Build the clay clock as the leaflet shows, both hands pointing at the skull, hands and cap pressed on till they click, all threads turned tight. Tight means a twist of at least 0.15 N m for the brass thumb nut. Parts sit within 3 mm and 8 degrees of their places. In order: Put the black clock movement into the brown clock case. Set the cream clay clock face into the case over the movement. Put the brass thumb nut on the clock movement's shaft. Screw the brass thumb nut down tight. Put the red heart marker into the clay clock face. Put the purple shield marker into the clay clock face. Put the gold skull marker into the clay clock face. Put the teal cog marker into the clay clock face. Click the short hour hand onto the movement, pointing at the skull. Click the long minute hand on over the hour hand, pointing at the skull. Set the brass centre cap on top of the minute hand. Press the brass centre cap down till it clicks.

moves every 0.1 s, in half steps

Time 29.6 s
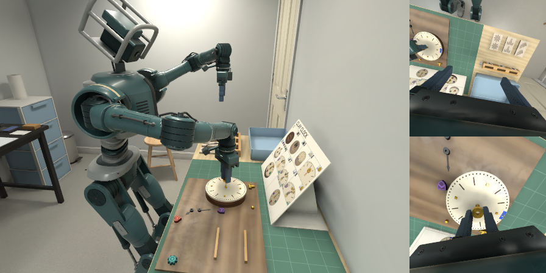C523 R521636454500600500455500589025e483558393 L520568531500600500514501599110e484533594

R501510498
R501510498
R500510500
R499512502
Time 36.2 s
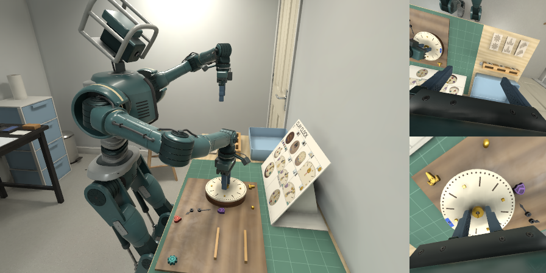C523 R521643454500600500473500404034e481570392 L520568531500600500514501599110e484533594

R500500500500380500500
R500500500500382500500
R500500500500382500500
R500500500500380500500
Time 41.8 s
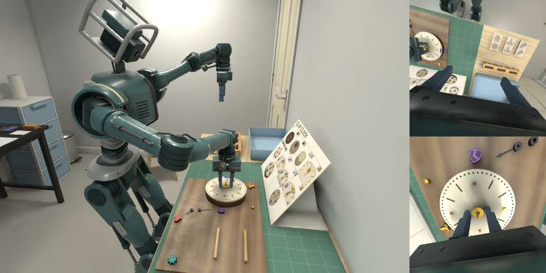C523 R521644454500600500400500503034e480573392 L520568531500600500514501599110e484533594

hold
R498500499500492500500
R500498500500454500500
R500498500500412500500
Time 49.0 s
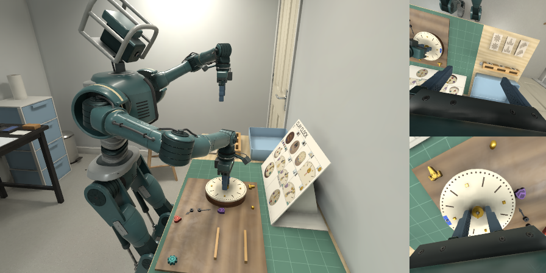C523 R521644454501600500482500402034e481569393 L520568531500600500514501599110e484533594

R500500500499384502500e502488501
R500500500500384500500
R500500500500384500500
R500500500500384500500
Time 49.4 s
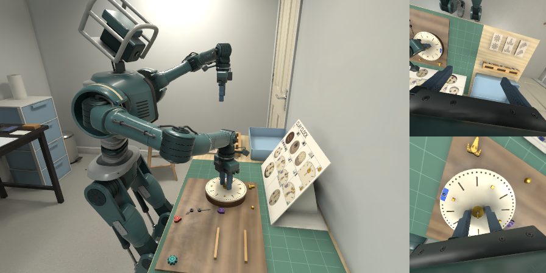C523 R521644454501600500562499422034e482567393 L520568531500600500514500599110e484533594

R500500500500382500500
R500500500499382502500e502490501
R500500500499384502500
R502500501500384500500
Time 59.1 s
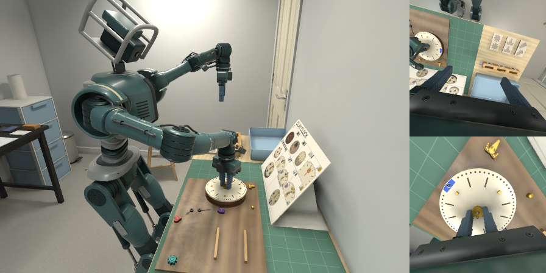C523 R521644454500600500568500427023e482567393 L520568531500600500514500599110e484533594

R502500501501612498500
R502500501501610498500
R500500500500604500500
R500502500500594500500e501502503
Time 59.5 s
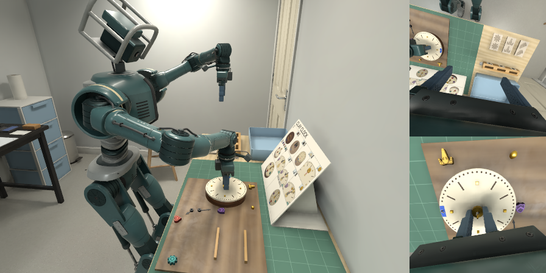C523 R521644454500600500497500400023e481569393 L520568531500600500514501599110e484533594

R500502500500580500500
R500504500500566500500
R501504498500556500500
R501504498500548500500
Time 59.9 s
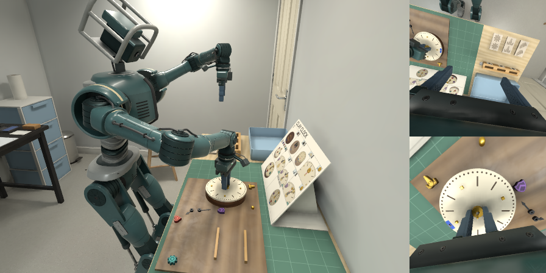C523 R521644454501600501452501412023e481570393 L520568531500600500514501599110e484533594

R500504500500544500500
R500504500500540500500
R500504500500536500500
R500504500500532500500
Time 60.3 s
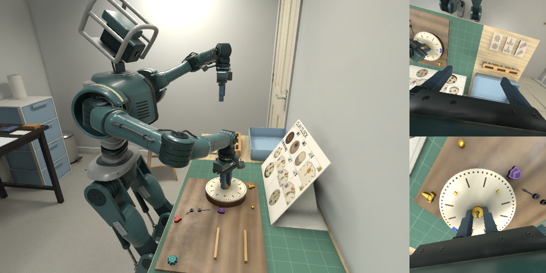C523 R521644454501600500430501429023e481571392 L520568531500600500514501599110e484533594

R501504498500524500500
hold
hold
hold
R500500500500500500500
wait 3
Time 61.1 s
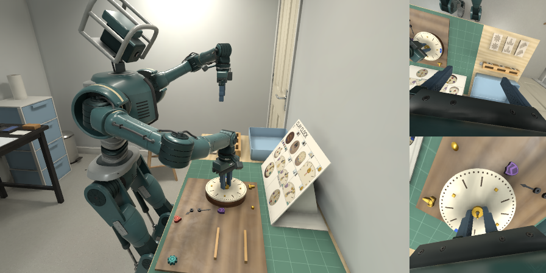C523 R521644454501600500425501434023e481571392 L520568531500600500514501599110e484533594

R500500500500500500510
hold
hold
hold
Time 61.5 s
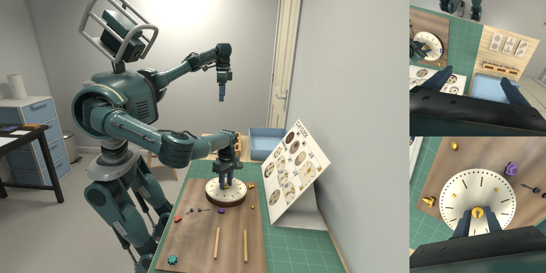C523 R521644454501600500425501434033e481571392 L520568531500600500514501599110e484533594

R500492500
R500472500
R495452496500496500500
R483442488500490500500
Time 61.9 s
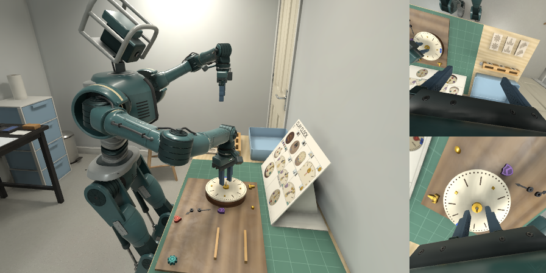C523 R520637453501600500426501433033e481568391 L520568531500600500514501599110e484533594

R467448474500482500508
R445470458500472500500
R428492444499464502500
R420502437499462502500
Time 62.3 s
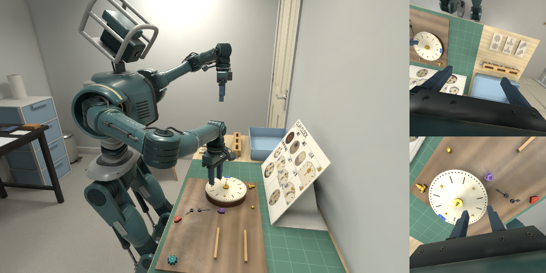C523 R508632444501600500442501418041e473564380 L520568531500600499514501599110e484533594

R420502437499462502500
R419502439499462502500
R421502439500462500500
R421502439500462500500
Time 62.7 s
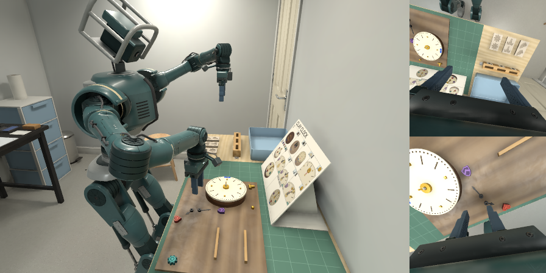C523 R491632430501600500467501406041e458563366 L520568531500600499514501599110e484533594

R421506439499462502500e414490449
R423516442499464502500e413490458
R433528448500466500500
R450544462500468500500
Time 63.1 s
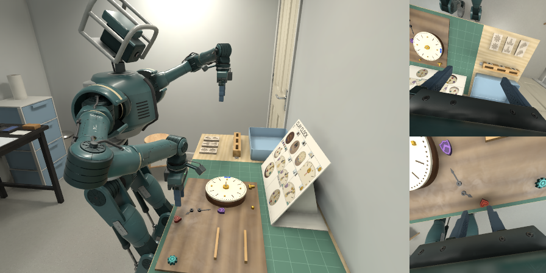C523 R476636418501600500493500400041e439561357 L520568531500600499514501599110e484533594

R469552474499474502500
R487546489499484502500
R497532497500492500500
R500518500
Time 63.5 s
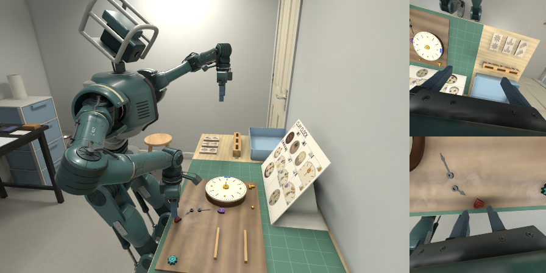C523 R473645416501600500504500400041e436564356 L520568531500600500514501599110e484533594

R503508499
hold
hold
hold
R501518498
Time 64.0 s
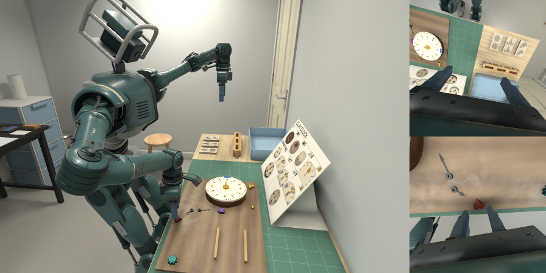C523 R473645416501600500504500400041e436565356 L520568531500600500514500599110e484533594

R503536497
R503538497500498500500
R503528497500498500479
R501514498
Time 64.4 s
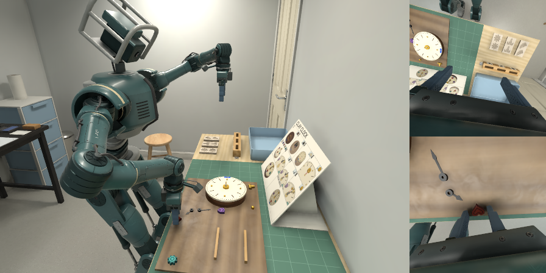C523 R474652416501600500505500400041e438567357 L520568531500600500514500599110e484533594

hold
hold
R500496500
R502478501500492500500
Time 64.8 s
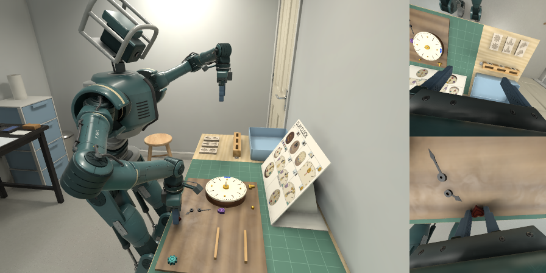C523 R474653415501600500505500400028e437567357 L520568531500600500514500599110e484533594

R505458504500484500500
R517440518498472499490e518476502
R531434534498460499500
R551442554500452500500
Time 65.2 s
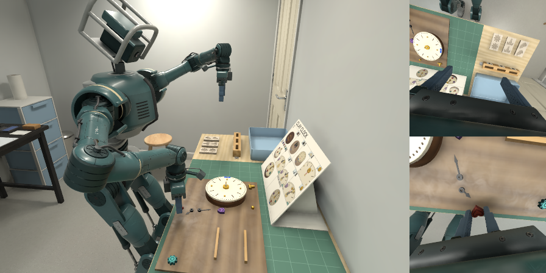C523 R478641419501600500524499403028e441563357 L520568531500600500514500599110e484533594

R566458567499448502500
R573476576499448502500
R577490579500448500500
R577496579501448498500e590498571
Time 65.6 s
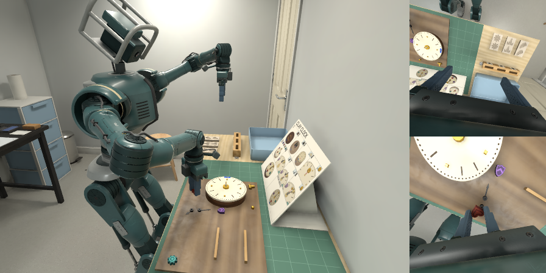C523 R492635435500600499559499419028e462562369 L520568531500600500514500599110e484533594

R577498579501448498500e582494575
R577500579501448498500
R577500579500448500500
R577498579500448500500
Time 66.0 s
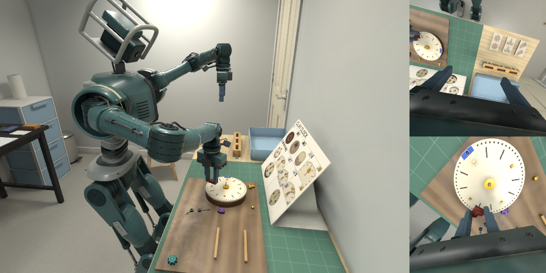C523 R509635452501600499585499447028e478562385 L520568531500600500514500599110e484533594

R573500576500448500500
R563510564503454499500
R548522550503462499500
R529530527501476498500
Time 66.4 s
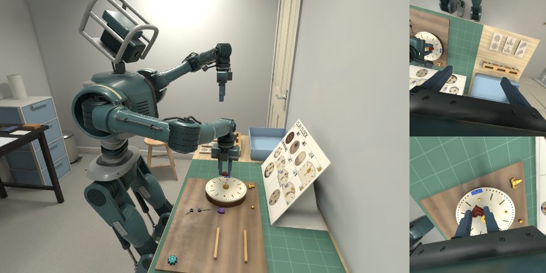C523 R522637466500600500598500479028e486564402 L520568531500600500514500599110e484533594

R512532508501488498500
R504522501501496498500
R500510500500498500500
hold
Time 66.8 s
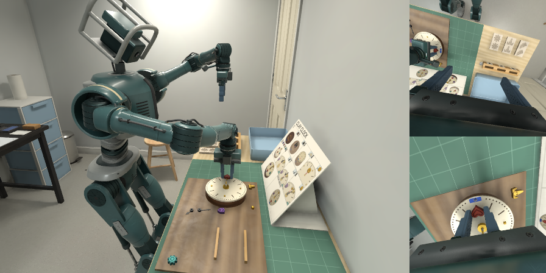C523 R523642467501600500599499484028e487567404 L520568530500600500514500599110e484533594

hold
hold
R500502500
R500506500502500501500
R500508500
